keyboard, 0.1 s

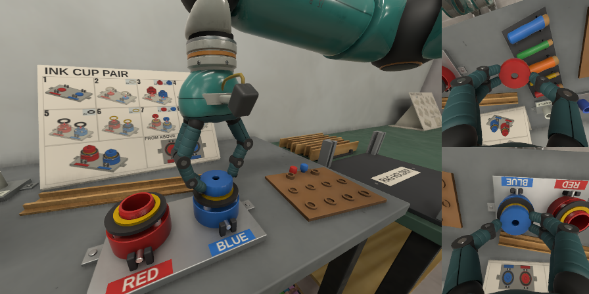R -8 122 206, 2 100 1, -88 2 -47, 44, tips 0 -32 145, 12 30 146, -12 29 146. L -336 87 75, 0 100 0, -100 -1 -8, 45, tips 0 31 145, 12 -31 146, -12 -31 146. Base. Head -23 20. Camera 208, 0 34 94, 100 0 0

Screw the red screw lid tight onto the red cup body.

R> d1 r2 x15 thumb 0 -7 4 index 0 6 3 middle 0 6 3 L> x14
